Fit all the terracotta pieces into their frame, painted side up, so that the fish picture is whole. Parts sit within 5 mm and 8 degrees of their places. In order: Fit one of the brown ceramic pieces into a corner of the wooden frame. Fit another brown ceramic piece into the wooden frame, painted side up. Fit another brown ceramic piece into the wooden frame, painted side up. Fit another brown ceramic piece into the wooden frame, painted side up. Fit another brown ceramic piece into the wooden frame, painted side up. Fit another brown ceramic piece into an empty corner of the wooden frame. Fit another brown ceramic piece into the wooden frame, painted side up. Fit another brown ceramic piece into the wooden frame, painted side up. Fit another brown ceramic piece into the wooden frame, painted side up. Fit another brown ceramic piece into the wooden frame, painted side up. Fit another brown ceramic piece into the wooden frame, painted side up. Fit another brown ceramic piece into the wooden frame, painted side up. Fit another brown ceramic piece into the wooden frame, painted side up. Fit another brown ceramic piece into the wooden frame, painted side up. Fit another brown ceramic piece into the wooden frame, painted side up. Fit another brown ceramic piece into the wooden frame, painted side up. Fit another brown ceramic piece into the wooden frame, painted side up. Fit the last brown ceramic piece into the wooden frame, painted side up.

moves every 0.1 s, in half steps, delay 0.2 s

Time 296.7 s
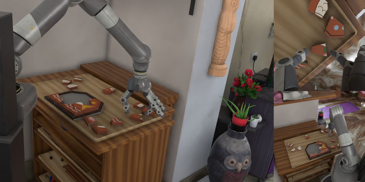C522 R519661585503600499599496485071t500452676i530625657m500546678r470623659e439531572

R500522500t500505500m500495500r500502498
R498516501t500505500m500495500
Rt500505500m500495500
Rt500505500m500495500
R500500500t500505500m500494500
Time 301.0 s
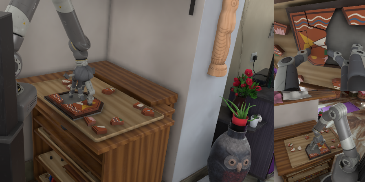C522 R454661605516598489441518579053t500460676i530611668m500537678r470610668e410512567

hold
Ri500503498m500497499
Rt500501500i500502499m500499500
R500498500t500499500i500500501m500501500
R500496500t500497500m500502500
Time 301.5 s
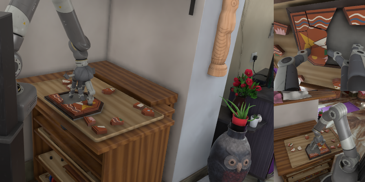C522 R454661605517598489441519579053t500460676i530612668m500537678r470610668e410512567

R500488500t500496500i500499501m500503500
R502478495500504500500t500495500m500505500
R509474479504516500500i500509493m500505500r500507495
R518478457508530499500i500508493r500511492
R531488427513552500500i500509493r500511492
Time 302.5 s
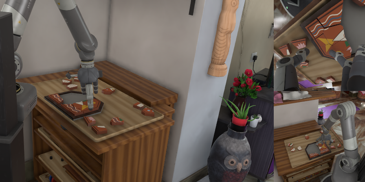C522 R463656584512599494494507600065t500455676i530621660m500543678r470623659e411506553

R546512389511582507500i500503497
R542516401509574507500
R531516429506552504500
R518514457503530503500
R506508483501514502500
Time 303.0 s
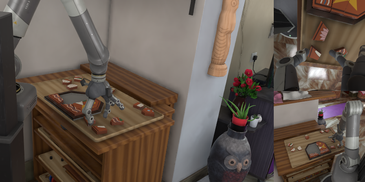C522 R476658553504600501568497574065t500455676i530625657m500543678r470624657e421506543

R500504496
R500502500
hold
hold
R500512500t500505500m500495500
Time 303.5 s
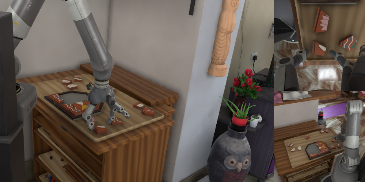C522 R479661547503600502578497563065t500455676i530625657m500543678r470625657e425507542

R498522501
R500520500t500505500m500495500
R501514502t500505500m500494500
Rt500505500m500494500
R500502500t500506500m500494500
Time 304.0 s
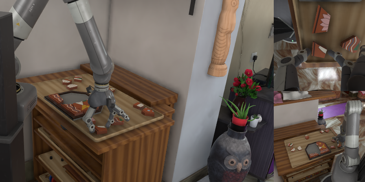C522 R479664547503600501578497563056t500459676i530625657m500539678r470625657e428509543

Rt500506500m500494500
Rt500501499m500498499
Rt500503499i500496503m500494498r500497503
Ri500493506r500494505
R500498500t500504499i500493506m500494499r500493506
R500488500i500493505r500492506
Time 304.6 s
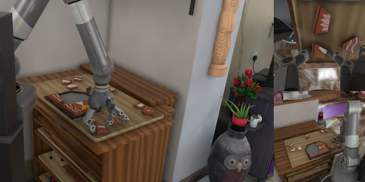C522 R479665547503600502577497563047t500463676i530624657m500534678r470624657e429510543

R499476503i500492506r500492506
R492464512500506500500
R480458527500514500500i500496503r500495503
R461466551501528502500
R444480574501540504500
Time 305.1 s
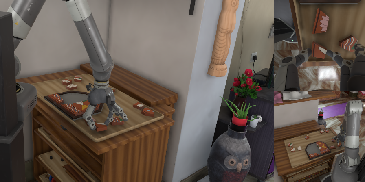C522 R478660548503600502579497562047t500463676i530613666m500533678r470613666e424507542

R433490591501548504500
R427498597501552504500
R426500600501554504500
R426500600501554504500
R426500600504554505500
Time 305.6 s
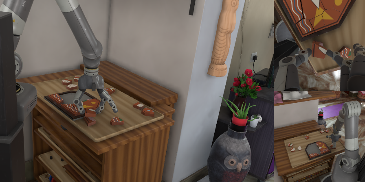C522 R463655569502600502596498528047t500463676i530611667m500533678r470610668e410504548

R426500600504554505500
R428498599502554506500
R426498600502554506500
R426500600501554504500
R428502595501552504500
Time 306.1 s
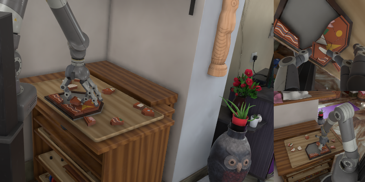C522 R442655596499600502597501476046t500463676i530611667m500533678r470610668e399505558

R437504583502546506500
R448504568501538504500
R468506542501524502500
R486506520503510501500
R498504505
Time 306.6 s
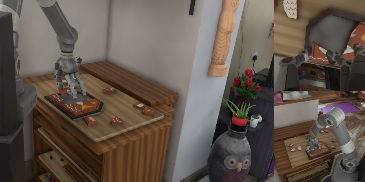C522 R424656620497600503576504435046t500463676i530611667m500533678r470610668e387510570

R502502499
R502502499
hold
R500500500
hold
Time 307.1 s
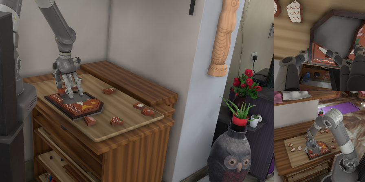C522 R422657623497600504573505432046t500463676i530611667m500533678r470610668e386511571

hold
hold
R502502499501502504500
R502508499502502506500
R499516498501502504500
R499520498
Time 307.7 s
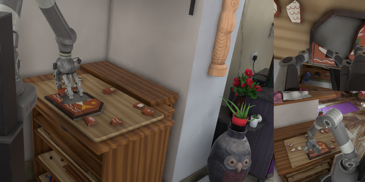C522 R422658623495600505573507432046t500463676i530611667m500533678r470610668e387511572

R500518500
R500512500
R498506501
R496504500
hold
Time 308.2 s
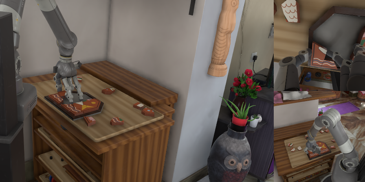C522 R422662623495600505572507431046t500463676i530611667m500533678r470611667e389513575

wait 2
Rt500502500m500497500r500499501
Rt500501500m500499500r500501500
Rt500498500m500501500r500500499
R499498498t500497500m500503500r500500499
R500486500t500496500m500504500
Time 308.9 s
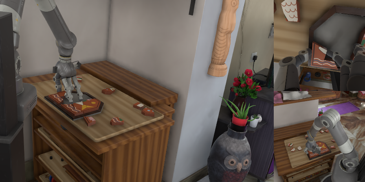C522 R422662623495600505573507431047t500463676i530611667m500534679r470612667e388513575

R500474506r500500501
R503470525499500498500i500505497m500503500r500505498
R505474547497498497500i500509493r500509494
R510486584494498496500i500510492r500509493
R512496613493498494500i500508494r500507494
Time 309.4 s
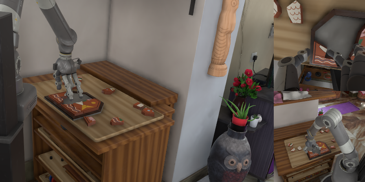C522 R422658625495600505572507431055t500460676i530612667m500538679r470613666e387512573

R513508621493496492500i500505496r500505496
R511514611493496492500i500503497
R510518579
R507520547499500498500
R503514520501500497500
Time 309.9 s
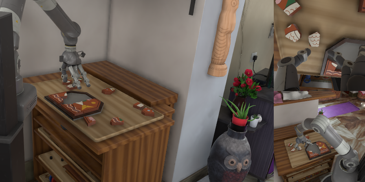C522 R425657653501600498574498433056t500459676i530623658m500539679r470624657e382526590

R500508506
hold
Rr500500499
hold
Rr500501499
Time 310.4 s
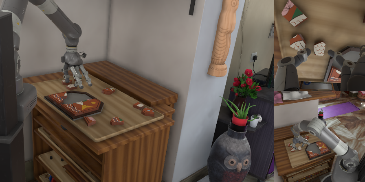C522 R426661659503600497574496433056t500459676i530624657m500539679r470624657e382531595

R500502500t500504500m500495500
R500510500t500505500m500494500
R500520500t500505500
R500520500t500505500m500494500
R500514500t500505500m500494500
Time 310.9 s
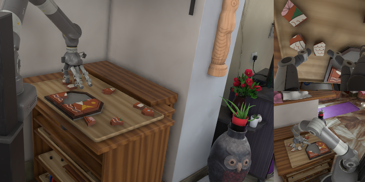C522 R426662659503600497574496433051t500462676i530624657m500536679r470625656e382532596

Rt500505500m500494500
Rt500505500m500494500
Rt500501499m500498499
Rt500503499i500498502m500495498r500496503
Ri500496504r500493506
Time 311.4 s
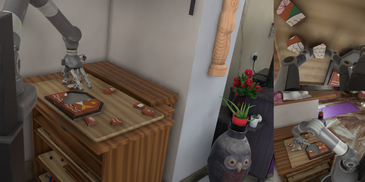C522 R426665659503600497574496433038t500467676i530624657m500529679r470625657e382533597

Rt500504499i500495504r500493506
R500500500i500493505m500495499r500494505
Ri500493506r500494505
R500498500
R500490500i500495504r500496503
R501478497500498500500i500497502r500499501
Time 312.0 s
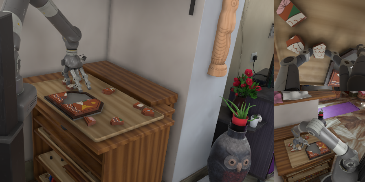C522 R426665659503600497574496433037t500468676i530617663m500528678r470616664e382533597

R503464486500488500500
R507458467501476502500
R517466436501454502500i500499500r500502498
R524480408500432500500
R527492390500418500500
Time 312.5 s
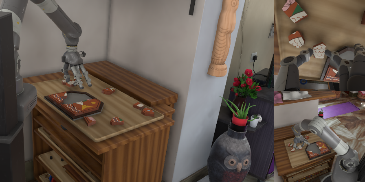C522 R426658656502600498580497441037t500468676i530613666m500528678r470614666e383527592

R529498383498410501500r500498501
R530500380498408501500
R529500383498412501500
R526500397500422500500
R521500418499436498500
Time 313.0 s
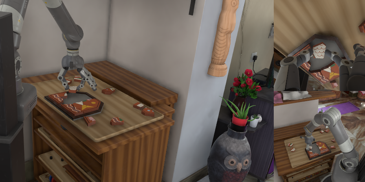C522 R434656627503600501599497514037t500468676i530612667m500528678r470614666e395512573

R513504448497460499500
R506508476498482501500
R502508493498494501500
R501508497
hold
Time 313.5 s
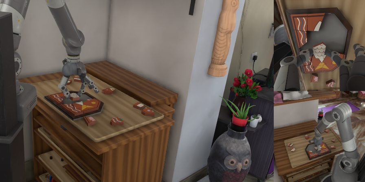C522 R438657608503600502580496560037t500468676i530612667m500528678r470613666e401507561

R500502500
hold
R500500500
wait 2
R500514500499500498500
R501528502
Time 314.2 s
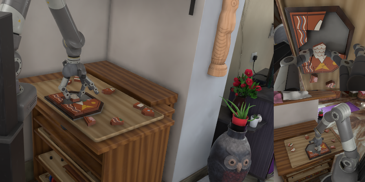C522 R439658607503600502579497561037t500468676i530612667m500528678r470613666e402507562

R501526502
R500514500
R499506498
hold
R502500499
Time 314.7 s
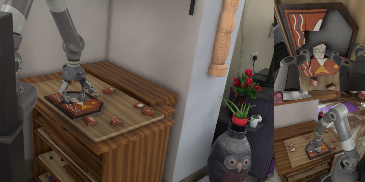C522 R439663608504600501579496561037t500468676i530612667m500528678r470613666e403510566

R501498497
hold
hold
R500500500
hold
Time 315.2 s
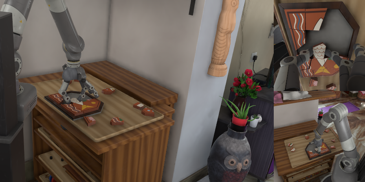C522 R439663607504600501579496561037t500468676i530612667m500528678r470613666e403510566

Rt500502500m500496499
Rt500501500m500499500
R500498500t500499500m500501500
Rt500498500m500502500
R500496500t500496500m500503500
R502486499t500495500m500504500
R506476500500496500500t500488500i500506496m500513500r500506496
R523470498498484501500t500487500i500509494m500515500r500509494
R546470498498468501500i500509493r500509493
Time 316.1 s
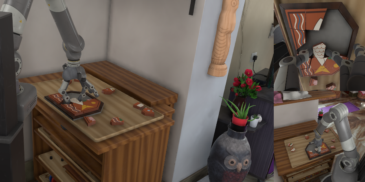C522 R439661607504600501579496561044t500464676i530612667m500531679r470613666e403509565

R573482496498450501500i500507494r500505495
R592496494498434501500i500505496r500504497
R602502494498428501500r500505496
R607500495498426501500
R607500495498424501500
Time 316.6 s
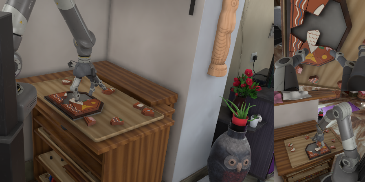C522 R454656606503600501551498586071t500452676i530623658m500546678r470620661e411509561

R606500493498424501500
R609500494500422500500
R612500493501420502500
R614502492501420502500
R615506494503420501500
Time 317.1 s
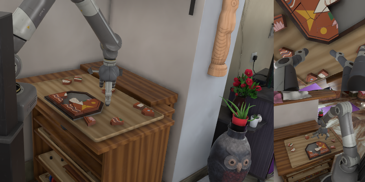C522 R484656605501600501481499598071t500452676i530624657m500546678r470623658e431516559

R613508494502418499500
R613512494502418499500
R613514494503420501500
R606514493503426501500
R577512495502446499500
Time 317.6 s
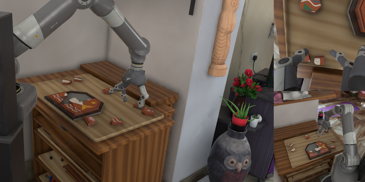C522 R515657603498600501417498556071t500451676i530624657m500546678r470623658e453531554

R542510499501468497500
R518506502501486497500
hold
hold
hold
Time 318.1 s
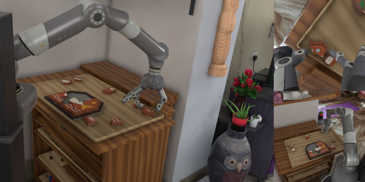C522 R533661602496600501401496515071t500451676i530624657m500546678r470623658e464545552

hold
hold
R500512500t500505500m500495500
R500522500
R500522500t500505500m500495500
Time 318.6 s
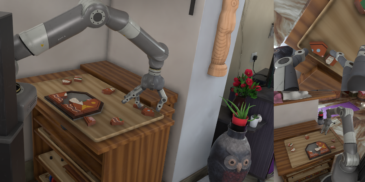C522 R533661602497600501401497516071t500452676i530624657m500546678r470623658e464544552

R500514500t500505500m500494500
Rt500505500m500494500
Rt500505500m500494500
Rt500505500m500494500
Rt500501499m500498499r500501499
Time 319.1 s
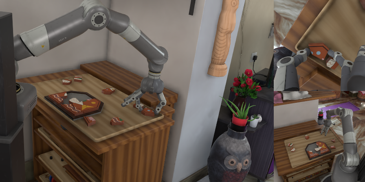C522 R533665602497600501401497516056t500458676i530624657m500538679r470623658e465546552

Rt500503499i500498502m500494498r500499501
Ri500495504r500496503
Rt500504500i500494505m500494499r500495504
R498490501i500494505r500495504
R496478501i500493505r500493505
R489464504500510500500t500504499
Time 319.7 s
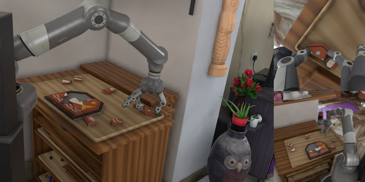C522 R533665602497600501401496516053t500459676i530619662m500536678r470619662e465546552

R473456508500526500500
R449466517497552499500i500495503r500495503
R427480523496572500500
R416492527497582499500
R414496527497584499500
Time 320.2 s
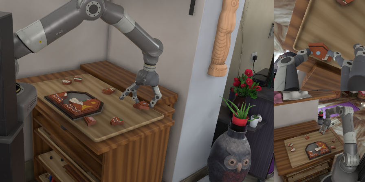C522 R525657605498600501410497544053t500460676i530611667m500536678r470611667e459538553

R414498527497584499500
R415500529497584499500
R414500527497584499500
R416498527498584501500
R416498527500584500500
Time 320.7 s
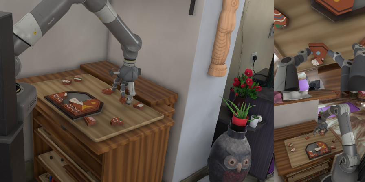C522 R501656612500600500469500595053t500460676i530609668m500536678r470609668e443526562

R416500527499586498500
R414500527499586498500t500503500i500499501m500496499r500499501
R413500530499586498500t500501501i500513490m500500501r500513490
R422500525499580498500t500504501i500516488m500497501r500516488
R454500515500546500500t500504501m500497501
